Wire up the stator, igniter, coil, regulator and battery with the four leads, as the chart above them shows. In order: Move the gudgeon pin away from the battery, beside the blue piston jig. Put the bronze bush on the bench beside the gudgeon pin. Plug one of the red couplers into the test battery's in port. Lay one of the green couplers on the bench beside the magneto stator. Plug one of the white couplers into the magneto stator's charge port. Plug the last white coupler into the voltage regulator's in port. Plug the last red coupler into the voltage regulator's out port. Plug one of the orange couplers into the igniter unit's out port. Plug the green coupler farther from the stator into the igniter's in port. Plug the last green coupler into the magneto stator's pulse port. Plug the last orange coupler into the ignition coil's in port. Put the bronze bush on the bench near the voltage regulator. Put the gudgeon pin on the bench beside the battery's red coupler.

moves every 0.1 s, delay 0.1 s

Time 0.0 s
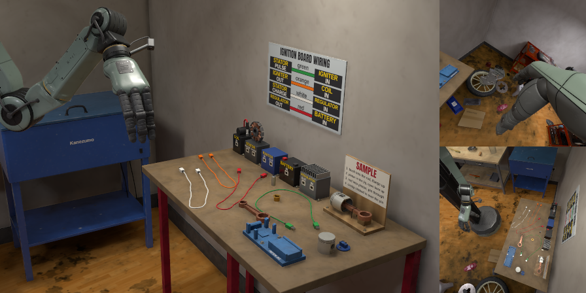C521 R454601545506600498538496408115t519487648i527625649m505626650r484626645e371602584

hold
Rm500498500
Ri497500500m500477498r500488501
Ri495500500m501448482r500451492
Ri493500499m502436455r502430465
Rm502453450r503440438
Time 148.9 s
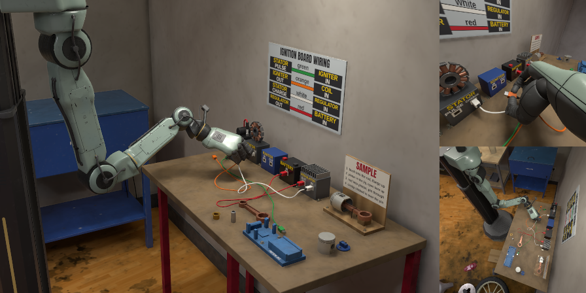C521 R524675676547581535572488432001t523541628i525568631m508554575r487552567e411665626

R520508487497515509500t503519490i504481487
R521509491497515510500t503521488i504479485
R520509499497515510500
R517508505497515510500
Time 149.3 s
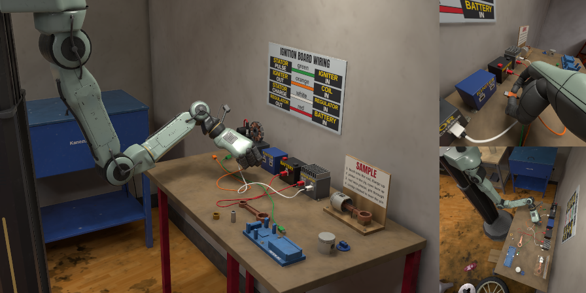C521 R533679670541588522556495417001t523541628i525568631m508554575r487552567e425661635

R512505507497512508500
R507502505498508505500
R503501502499504503500
Rt503519490i503480487
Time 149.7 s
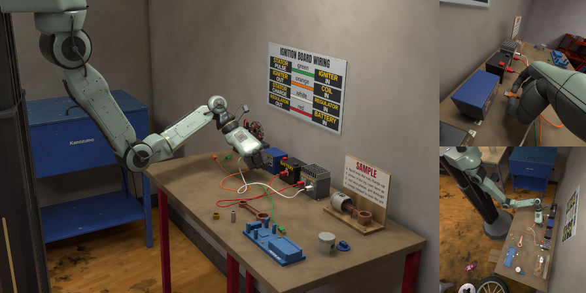C521 R538682672535593513543497410001t523541628i526568631m508554575r487552567e434655642

Rt502515492i502484489m500500499r500500499
Rt502511495i501488493m500501498r499501498
R500500501499501500500t502509496i501490494m500500499r500501499
R504500503498503502500
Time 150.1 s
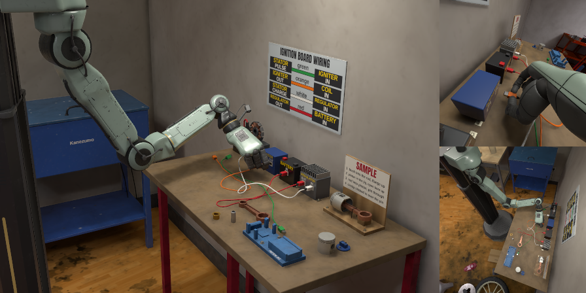C521 R538682672534593513542497409002t523541629i524568631m508555574r486552566e435655643

R508500505498504504500m500500501r500499501
R508500504
R507500503
R505499503500500501500
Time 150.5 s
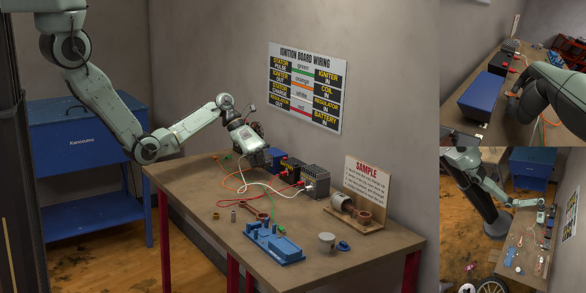C521 R540682674531595509539496408002t524540629i524568631m508555575r486552567e440651646

R504499503m500499501
R504500503
R504500502
Rt501511495i502489493
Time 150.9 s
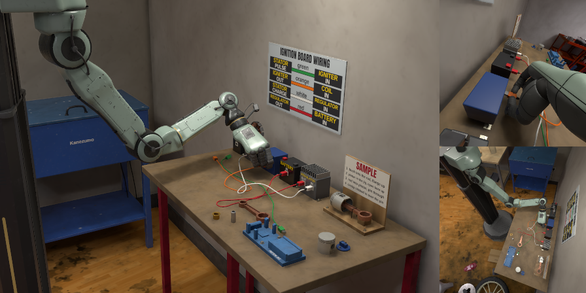C521 R542682675530595509538496408001t523540629i524568631m508554576r486552567e441650647

Rt502513494i503487492
Rt502516493i503485491
Rt503518491i504483489
Rt503519490i502481488
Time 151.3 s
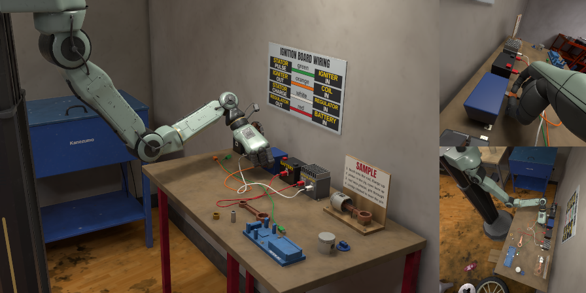C521 R542682675530595509538497408001t522541628i526568631m508554576r486552567e441650647

Rt504521488i503479486
hold
hold
hold
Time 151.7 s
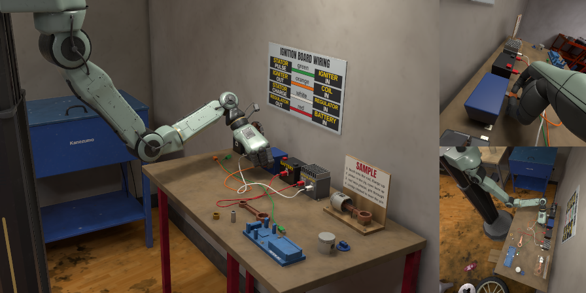C521 R542682675530595509538497408001t522541629i524568631m508554576r486552567e441650648

hold
R499501500
R497501499
Rt504520489i504481487
R500499501t503516492i503485490m500501499r500501499
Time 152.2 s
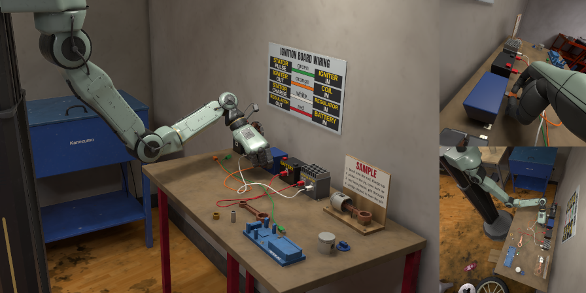C521 R542682675530595509539497408001t523541629i525568631m508554576r486552567e441651647

R503499502t502512495i502488493m500501498
R504500502t502509496i501490494m500501499
hold
Rt503511495i502489494r500499501
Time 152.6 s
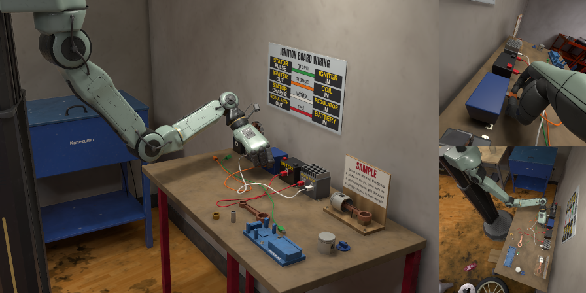C521 R542682675530595509539496408002t523540629i525568631m508555574r486553566e442650648

R501500501t503513493i502487492m500499501
Rt503516492i503485491
Rt503518491i503484490
Rt503520489i504482488
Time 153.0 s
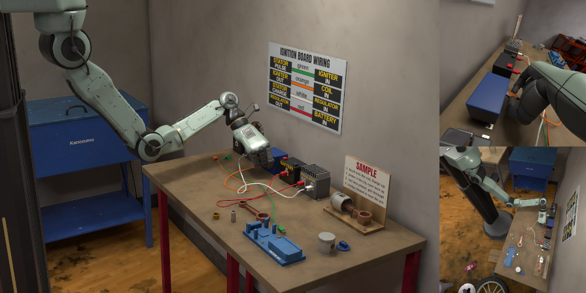C521 R542682675530595509539497408001t523540629i525568631m508554575r486552567e442650648

Rt504522488i505480487
R502501501i503479486
R503502502
R504501502
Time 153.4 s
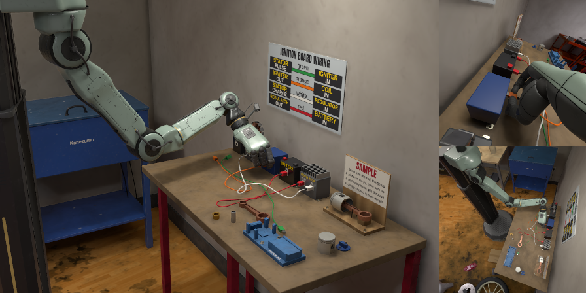C521 R543682676531595509539496408001t523541629i525568631m508554575r486552567e442649648

R505500501
R505500502
R504501504
hold
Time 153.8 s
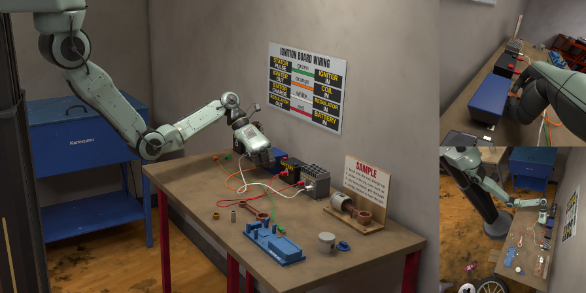C521 R543682676530595509538496408001t522541629i525568631m508554575r486552567e443649648

R504500503
hold
hold
R502500502t502511495i502489494
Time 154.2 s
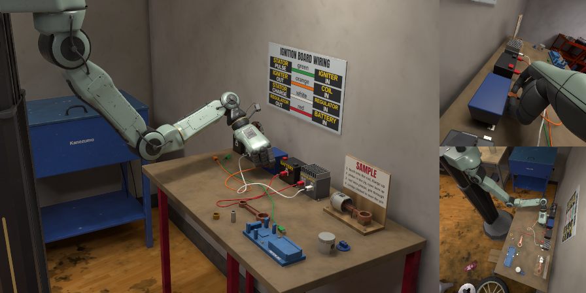C521 R543682676530595509538496408001t522541629i525568631m508554575r486552567e443649648

R501500501t501500500i500499500
Rt500499500i500501500
R499501500t500499500
R490503495t500499500i500501500
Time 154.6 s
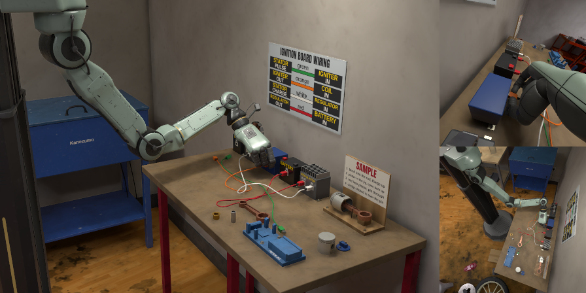C521 R543682676531595509539497408003t522539629i525570631m508554575r486552567e442649648

R482505490t500499500i500501500
R486504492t500496500i500504500
R495501497t500503500i500498499m499499514r500497513
Rt500506500i500494499
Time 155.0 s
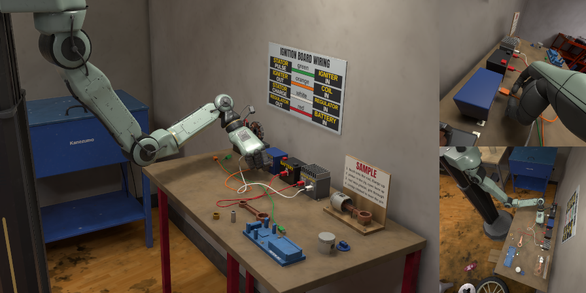C521 R538683673531595509539497408006t522537629i525572631m508553578r486550570e438653645

Rt500505500i500494500
R501500501t500504500i500495500
Rt500504500i501495500
R501500500i501495499m500500501
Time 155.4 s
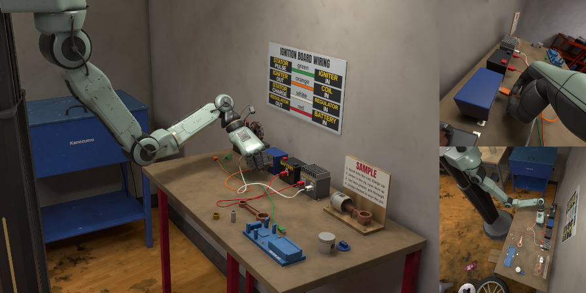C521 R538683673530595509539497408000t522544629i525565631m508553589r486549580e438652646

R502500501t500505499i500499499
R505499503t501504497i501495497
R508499505t502512493i502487492m500500497r500500497
R509499506t504519488i504480486m500500496
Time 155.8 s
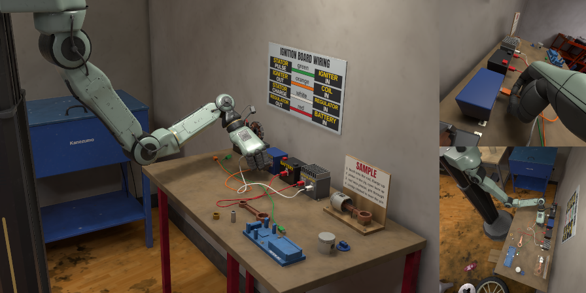C521 R540683674530595509538496408000t520546627i527564631m508553588r486549578e439652646

R509499507t506521488i504478485r500500496
R508500508t505520489m500500496r500500497
R508499509i504479486m500500496r500500497
Rr500500497
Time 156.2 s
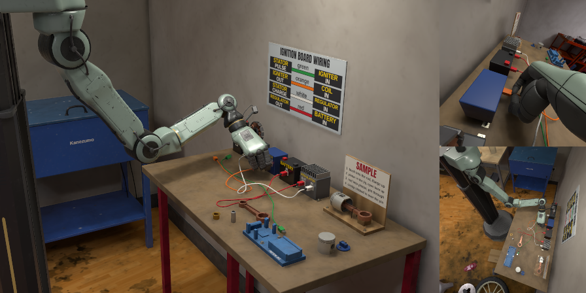C521 R541684674530595509538496407000t519549626i525564630m508553583r486549575e440651647

Rt507518490m500500496r500501497
Rr500501497
Rm500500496r500501497
R507498507i505479486
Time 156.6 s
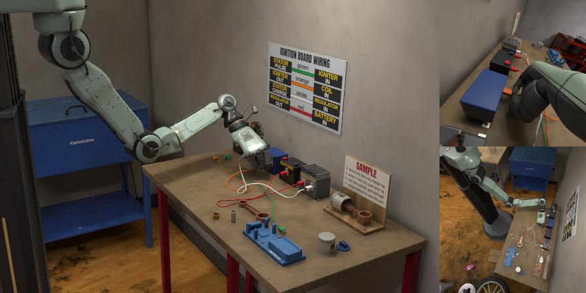C521 R541684674531595509537497407000t518549626i525564630m508553579r486550571e440651647

R504499504t506511494i503486491m500500501r500500501
R501500501t504499500i500500497m500498505r501499506
R501500501499499500500t503491502i499510500m500500509r500499507
R500499501t504497503i500504500m500500507r500499507
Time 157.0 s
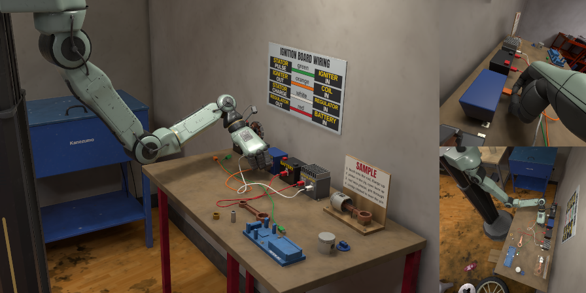C521 R541684675531595509539496408000t521544627i524570630m508552585r486549576e439651646

R497496499t503495503i499505501m500501505
R492492495t501495501i499505500m500500503
R486486492t500491500i499508500r500500501
R481482490m500500502
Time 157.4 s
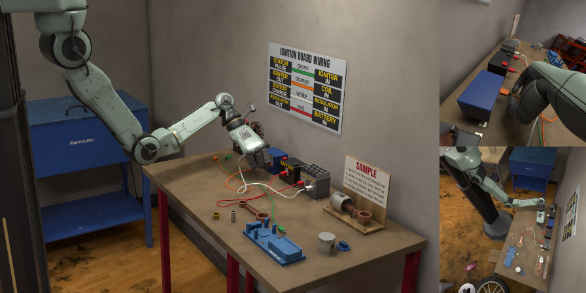C521 R537680673531595509539496408006t523538629i524575630m508552589r486548579e437653645

R481482489
R483485490
R490492494
R497498498
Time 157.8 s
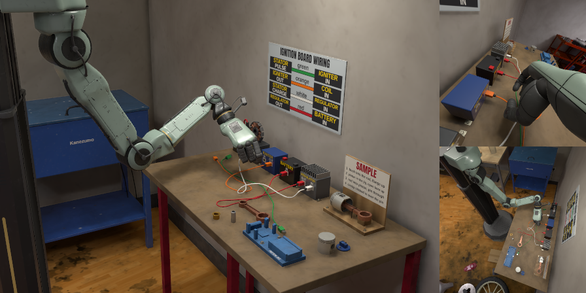C521 R530674669531595509539496408012t522534629i524578630m508552590r486548580e433656643

hold
hold
R500496491501500501500t500497500i499504500
R501491481501500502500t500493500i499507500
